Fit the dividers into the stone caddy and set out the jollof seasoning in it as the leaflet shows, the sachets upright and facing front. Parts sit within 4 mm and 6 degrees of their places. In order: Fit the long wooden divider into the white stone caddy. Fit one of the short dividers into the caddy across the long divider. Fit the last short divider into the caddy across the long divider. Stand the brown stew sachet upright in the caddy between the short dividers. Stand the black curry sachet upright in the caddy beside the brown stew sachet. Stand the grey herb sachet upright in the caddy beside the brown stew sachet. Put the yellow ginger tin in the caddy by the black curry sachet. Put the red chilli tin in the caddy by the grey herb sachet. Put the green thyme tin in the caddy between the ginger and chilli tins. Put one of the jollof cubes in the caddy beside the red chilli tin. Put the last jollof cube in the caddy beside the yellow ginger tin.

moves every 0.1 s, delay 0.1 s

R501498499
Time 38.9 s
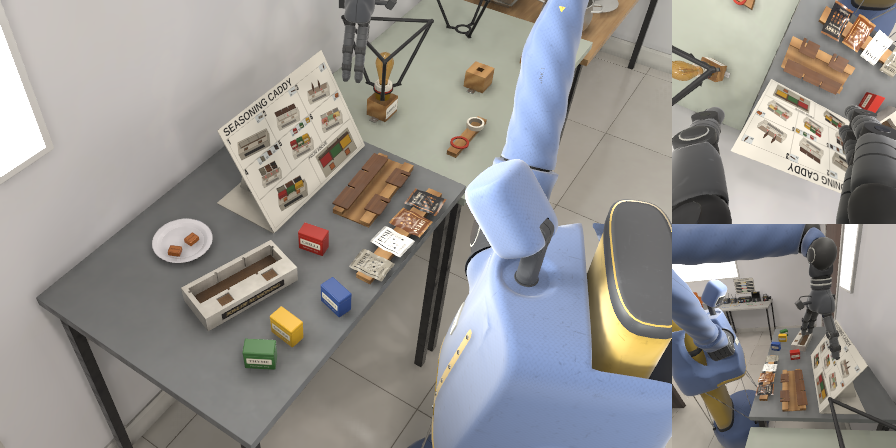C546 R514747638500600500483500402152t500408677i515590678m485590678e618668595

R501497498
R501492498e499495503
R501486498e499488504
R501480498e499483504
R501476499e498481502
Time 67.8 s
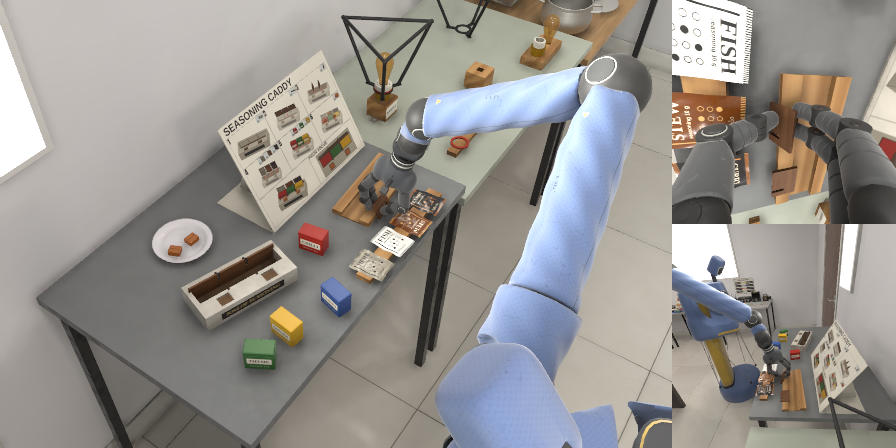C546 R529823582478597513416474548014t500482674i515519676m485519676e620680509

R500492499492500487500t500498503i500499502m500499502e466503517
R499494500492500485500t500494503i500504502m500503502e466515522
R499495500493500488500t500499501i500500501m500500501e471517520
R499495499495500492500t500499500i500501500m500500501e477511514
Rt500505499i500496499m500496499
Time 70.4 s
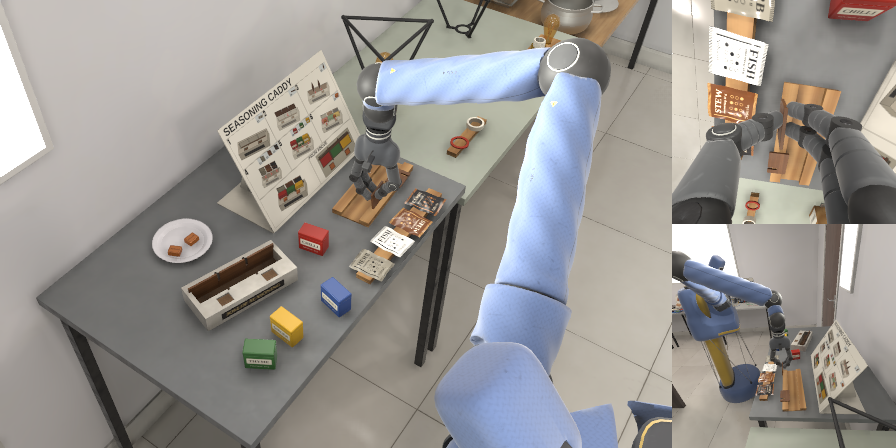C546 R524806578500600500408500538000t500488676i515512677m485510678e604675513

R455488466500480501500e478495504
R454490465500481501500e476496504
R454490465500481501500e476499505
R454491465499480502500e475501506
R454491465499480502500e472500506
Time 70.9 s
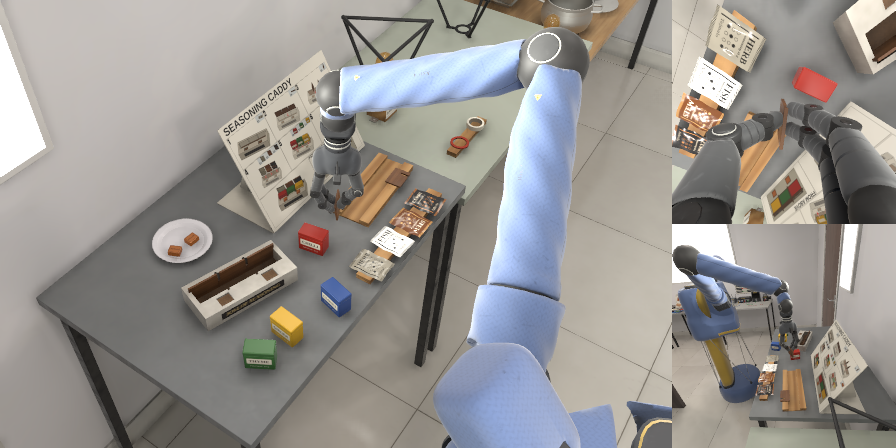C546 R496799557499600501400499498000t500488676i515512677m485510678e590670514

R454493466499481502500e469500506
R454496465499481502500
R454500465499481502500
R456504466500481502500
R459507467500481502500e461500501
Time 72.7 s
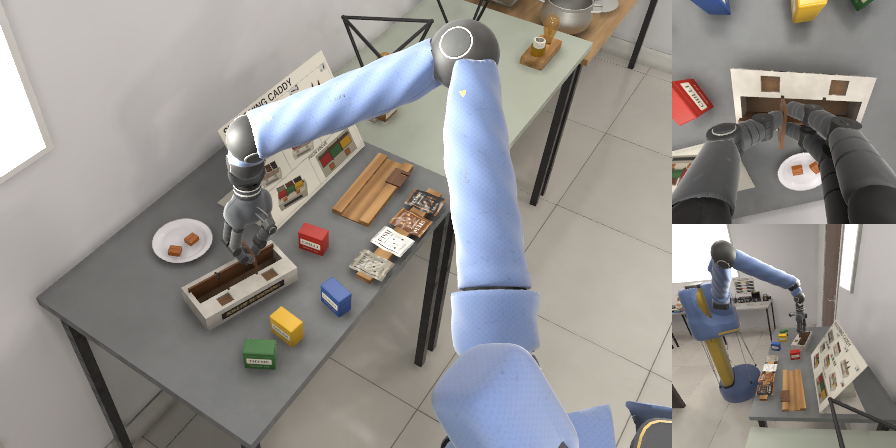C546 R453804524496600497421495439000t500488676i515512677m485510678e557668514

R501498499
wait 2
R501501500498497503500
R502503500496495506500
R502505501495496503500
R500506501495499499500
R498507500496500497500
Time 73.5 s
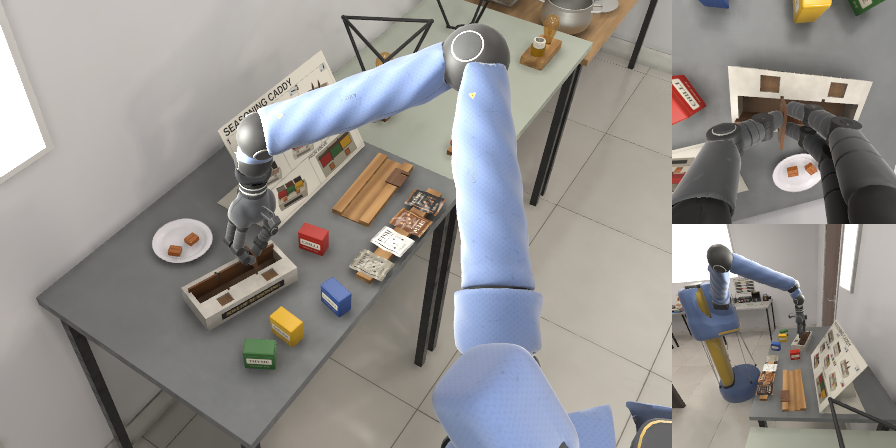C546 R453806525492599490425488435000t500488676i515512677m485510678e560673517

R499506500
R501503500
R502500500
R502501498503500502500
R502503496505500504500
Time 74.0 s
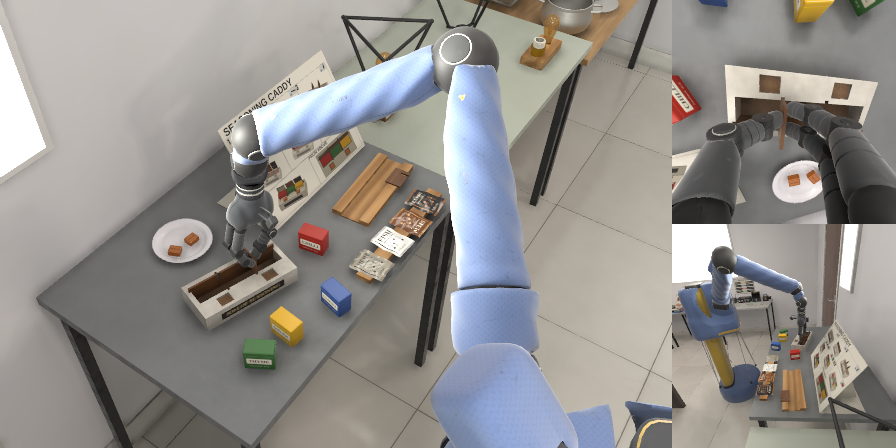C546 R453809525494599488424488436000t500488676i515512677m485510678e559674518

R502502496
R501499498501500501500
hold
hold
hold
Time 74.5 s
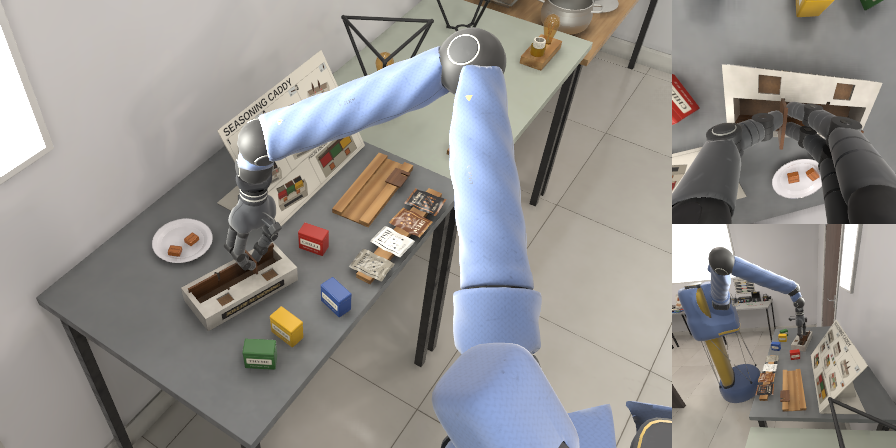C546 R453810525491599492425488435000t500488676i515512677m485510678e561675519

hold
hold
R501503498
R501507498
R501508499
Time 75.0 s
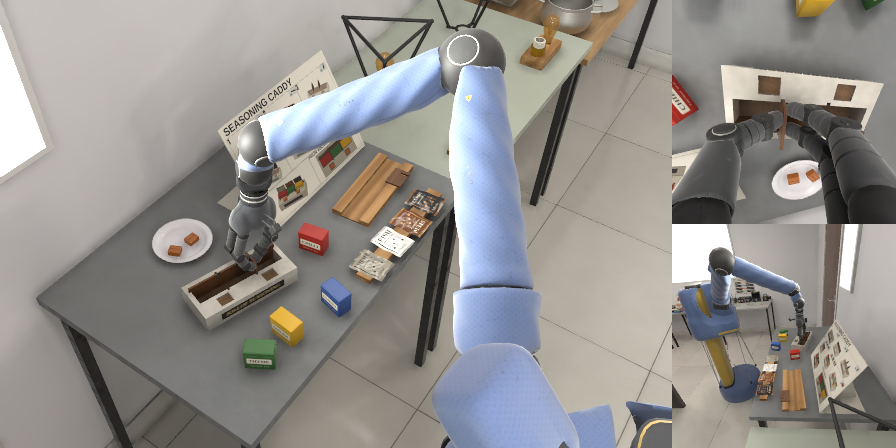C546 R453811525491599492425488435000t500488676i515512677m485510678e561675519

R501506499
R501505499
R501503499
R501501499
hold
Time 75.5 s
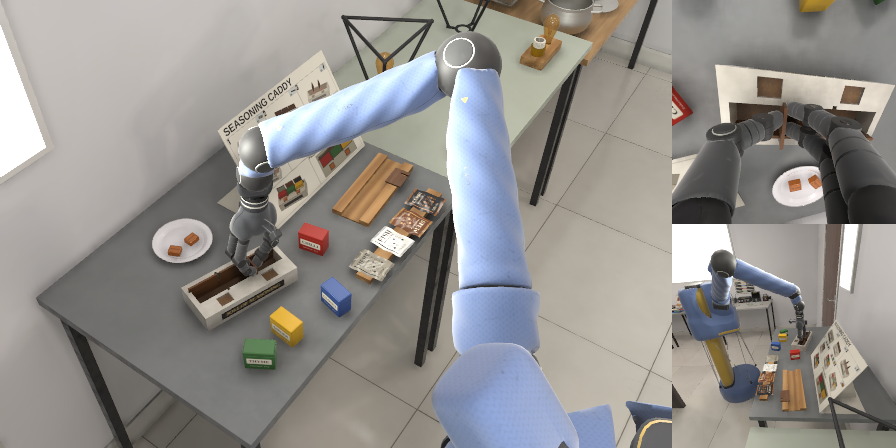C546 R453815525491599492425488435000t500488676i515512677m485510678e560678520

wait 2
Rt500505498i500496499m500496499
Rt500501500i500499500m500499500
Rt500499500i500501500m500501500
Rt500497500i500503500m500503500
Rt500496499i500504499m500504499
Ri500504500m500504500
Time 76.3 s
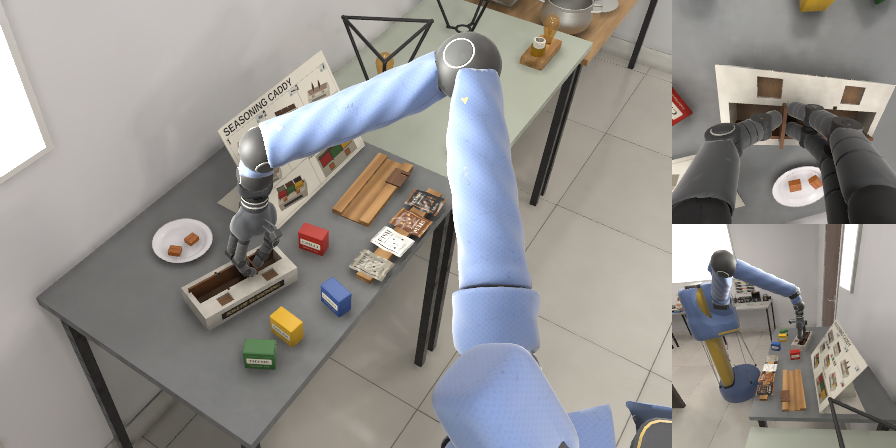C546 R453815525491599492425488435006t500485676i515515678m485513678e560678520

Rt500497500i500502500m500504500
Rm500503500
Rt500498501i500501501
hold
hold
R502487499
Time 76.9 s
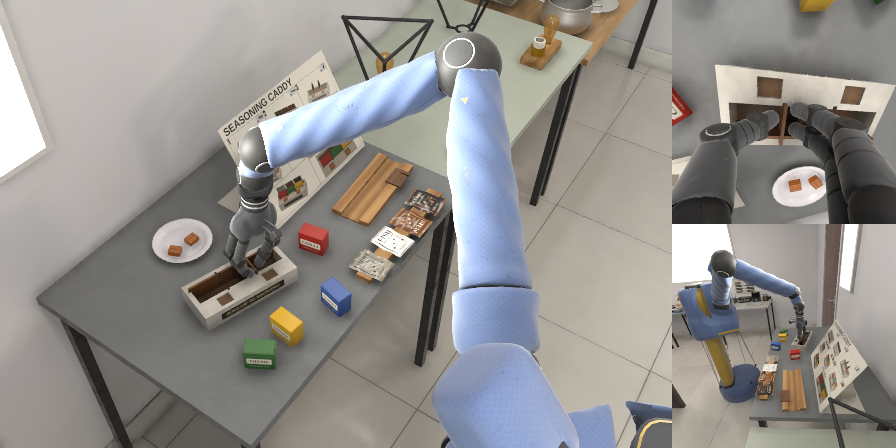C546 R453815525491599492425488435013t500481677i515518678m485517678e560678520

R504476502500501500500t500496500i500504500m500504500
R514474512500505500500t500488500i500512500m500512500e517493496
R524479523500510501500t500485500i500514500m500515500e527498499
R533486531499514501500
R538493536499515500500m500506500
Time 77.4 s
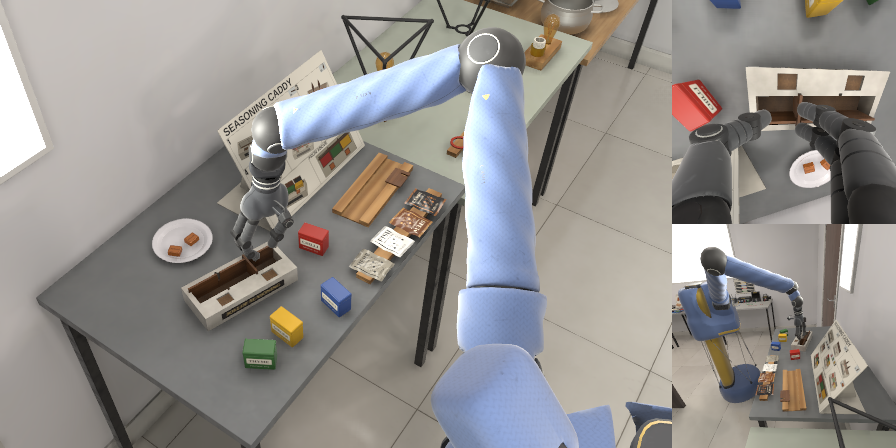C546 R463804535488599493417486447040t500468677i515530678m485531678e574675519

R539498537500516500500
R540500538500516500500
R542501539500516500500e529505497
R542502539501517501500e526503496
R541502539501517501500
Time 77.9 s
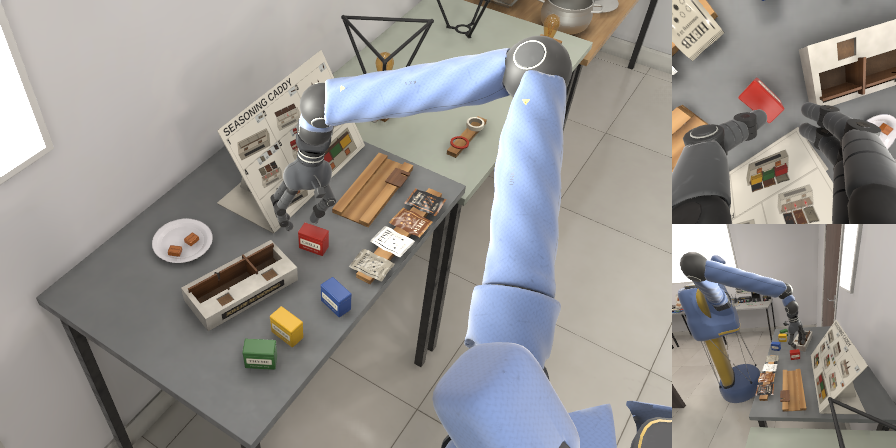C546 R483805555485599495405484472044t500466677i515532678m485532678e590678518

R541503538500516500500
R541504539500516500500
R540503539501517501500
R541503538501517501500
R542503537501516500500
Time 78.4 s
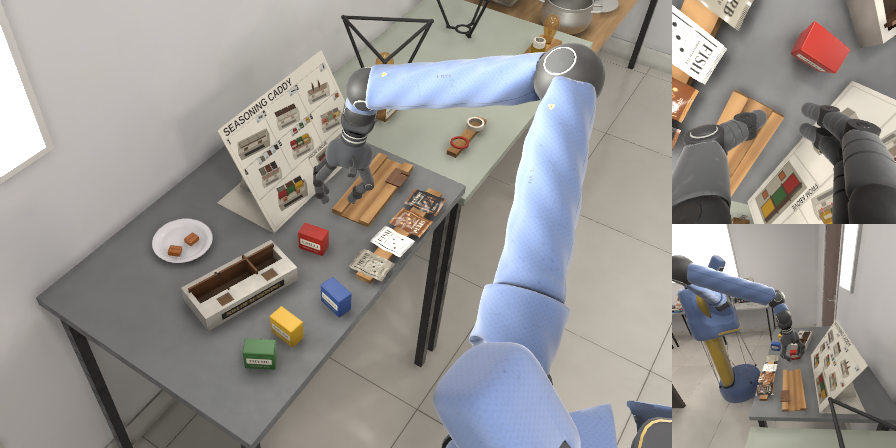C546 R505808578482598500402482504044t500466677i515532679m485532678e604680516

R541503538501516500500
R541502538501517501500e509507500
R540502537501516501500
R539502536502515500500
R533502531502513500500
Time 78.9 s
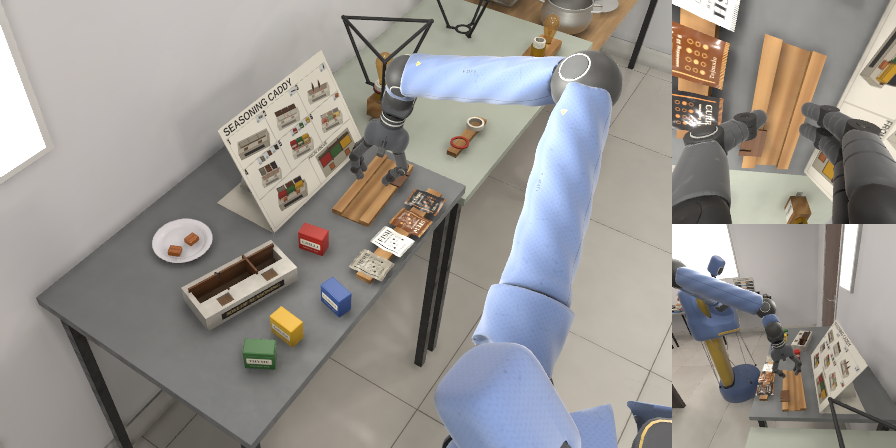C546 R527810600481598506408480534044t500466677i515532678m485532678e612683514

R527501525501511501500
R520500517501508500500
R512499510501505500500
R505498504501503500500
R502498500
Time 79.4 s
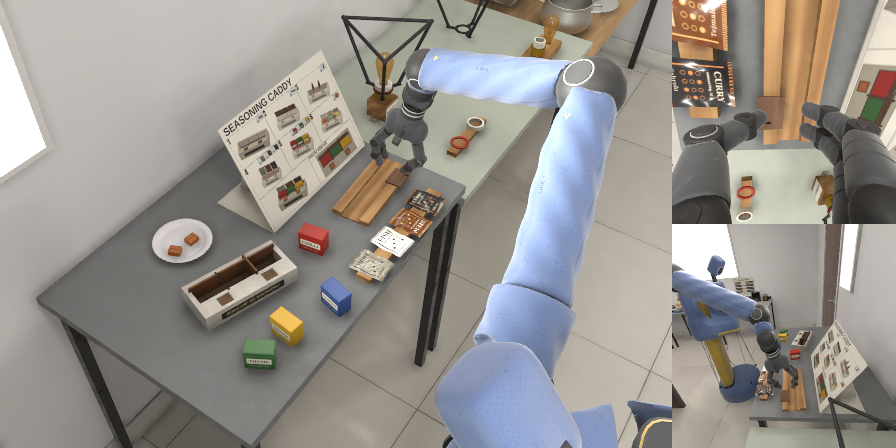C546 R539811611481598510415479548044t500466677i515532678m485532678e615686515

hold
hold
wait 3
R499499499
hold
hold
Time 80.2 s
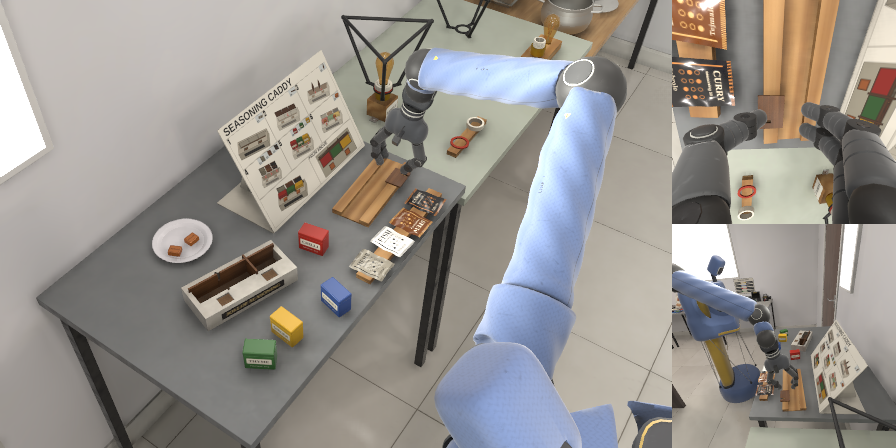C546 R539812611482598510415479548044t500466677i515532678m485532678e614686515

hold
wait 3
R501505499
R501512499500501500500
R500516499
R500515499
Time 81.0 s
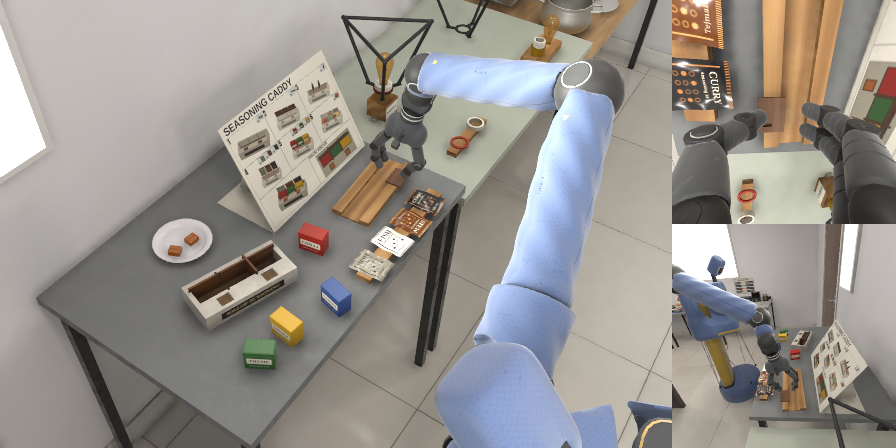C546 R539817611482598510415479549044t500466677i515532678m485532678e614689516

R501511498
R502508497
R504506496
R505506496t500501500i500499500
R505507497t500504499i500496499m500497500
